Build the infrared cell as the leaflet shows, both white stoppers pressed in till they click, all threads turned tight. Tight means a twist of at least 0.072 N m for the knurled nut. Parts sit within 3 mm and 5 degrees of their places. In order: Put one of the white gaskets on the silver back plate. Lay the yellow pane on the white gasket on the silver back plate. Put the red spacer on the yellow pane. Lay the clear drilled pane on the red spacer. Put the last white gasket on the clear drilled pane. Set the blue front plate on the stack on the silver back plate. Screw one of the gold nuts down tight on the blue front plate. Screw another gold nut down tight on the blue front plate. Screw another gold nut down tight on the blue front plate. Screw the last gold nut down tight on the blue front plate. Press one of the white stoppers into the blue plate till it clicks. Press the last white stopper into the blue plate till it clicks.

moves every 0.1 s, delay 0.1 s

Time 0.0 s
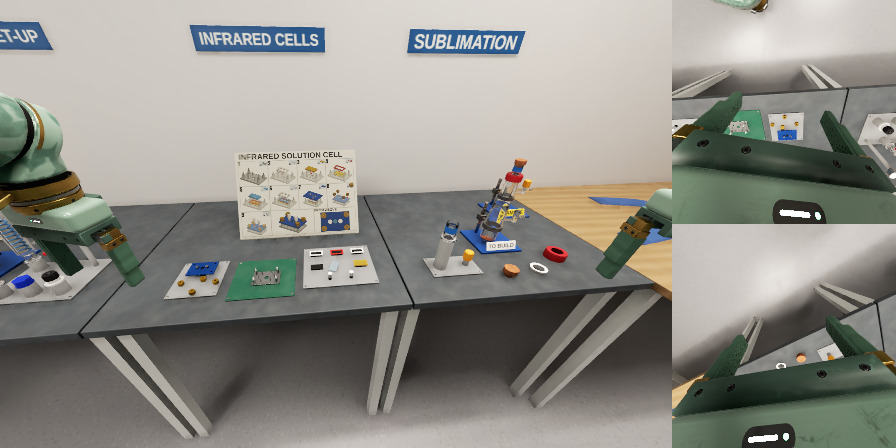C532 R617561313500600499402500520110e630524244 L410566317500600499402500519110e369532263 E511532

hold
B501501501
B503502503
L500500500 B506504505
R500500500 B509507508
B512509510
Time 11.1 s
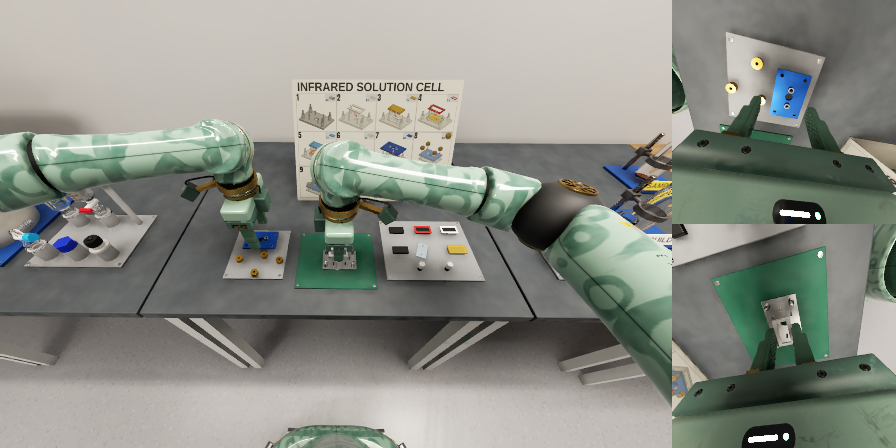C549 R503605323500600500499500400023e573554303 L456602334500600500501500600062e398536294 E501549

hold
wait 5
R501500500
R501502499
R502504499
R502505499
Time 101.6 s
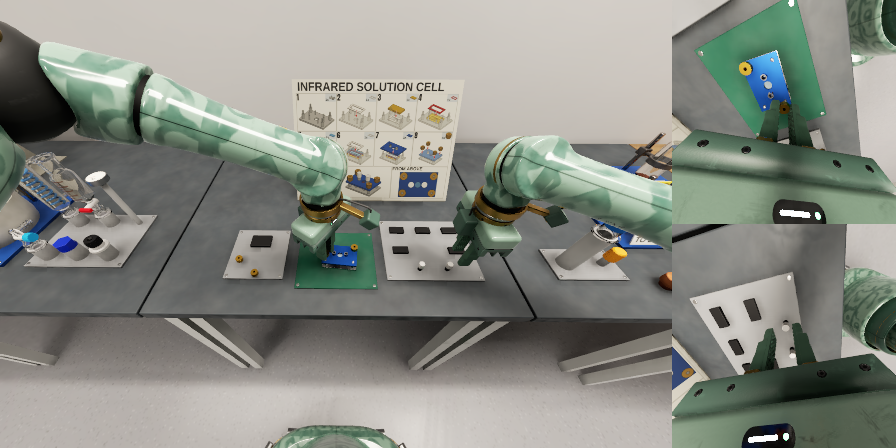C549 R564599317500600500499500400025e623550275 L494601321500600500442500418014e433515304 E501549

hold
L500499499
hold
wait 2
L500502499
L500504498
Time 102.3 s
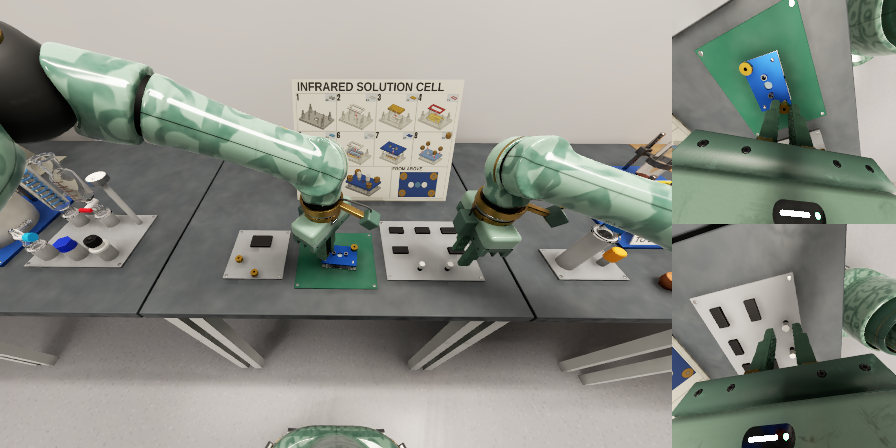C549 R564599317500600500499500400025e623550275 L494602321500600500442500418014e433515304 E501549

L499504498
L499504498
L500504499
L500504499
L500503500
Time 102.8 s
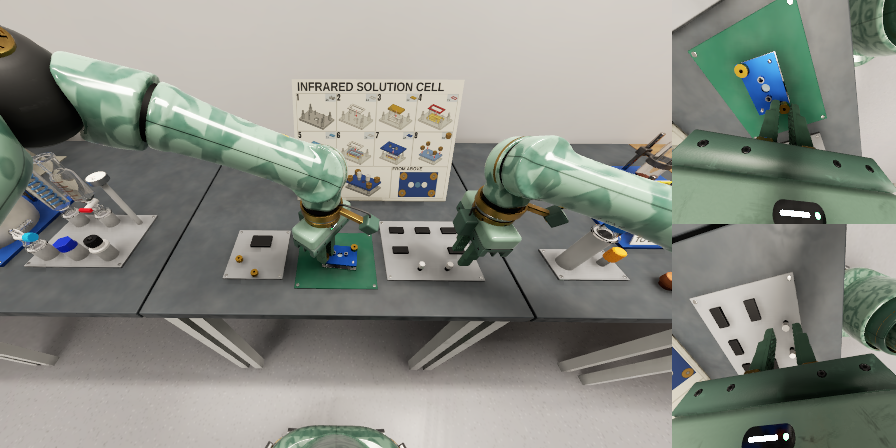C549 R564599317500600500499500400025e623550275 L494604321500600500442500418014e433516304 E501549

L500502500
L500499499
hold
hold
hold
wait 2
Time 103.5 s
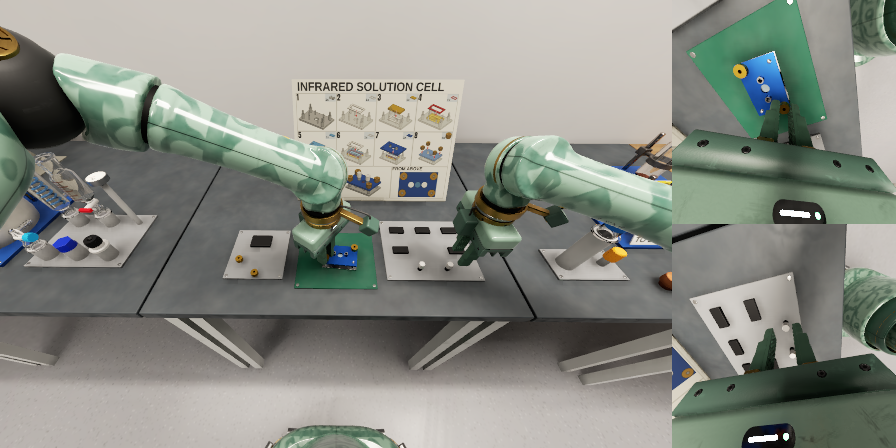C549 R564599317500600500499500400025e623550275 L494605321500600500442500418014e433516304 E501549

L500501500500519500500
L500502500500540500500
L500502500501549500500
L500502500501553500500
L500502499500554500500
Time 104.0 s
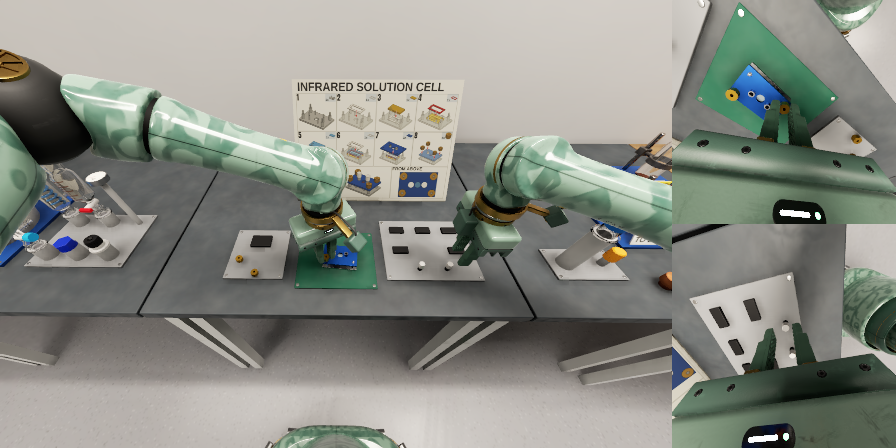C549 R564599317500600500499500400025e623550275 L494605321500600501404500474014e430523305 E501549

L500502499500555500500
L500502499500555500500
L500502499500554500500
L500502499501554500500
L500502499501555500500
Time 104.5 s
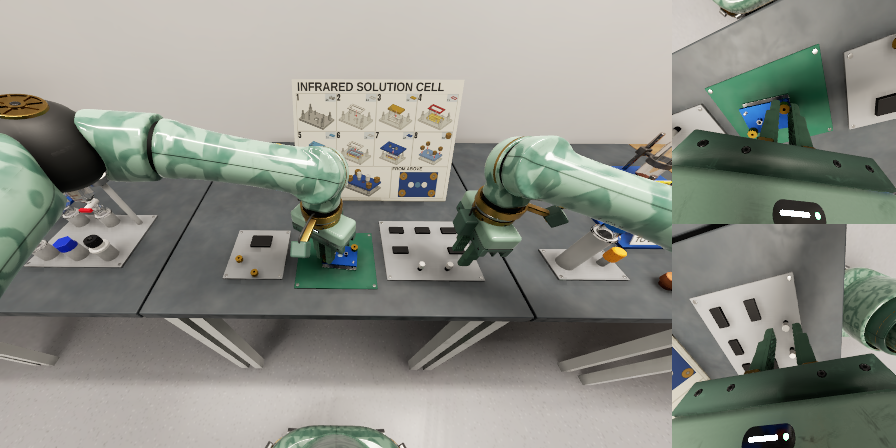C549 R564599317500600500499500400025e623550275 L494605321500600501428500570014e427532306 E501549

L500502499500555501500
L500502499500555501500
L500502499501554500500
L500502499501555500500
L500502499500555500500
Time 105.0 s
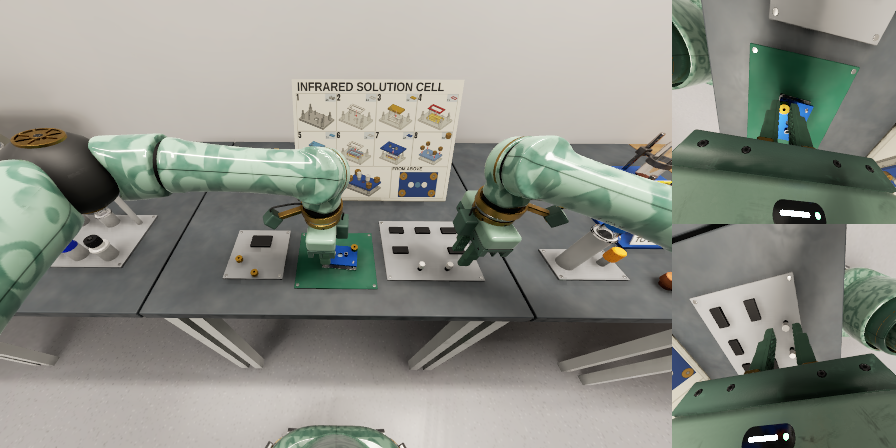C549 R564599317500600500499500400025e623550275 L494605321500600501524499597014e426540305 E501549

L500502499500555500500
L500502500501555500500
L500502500501555500500
L500502500501554500500
L500502500500555500500
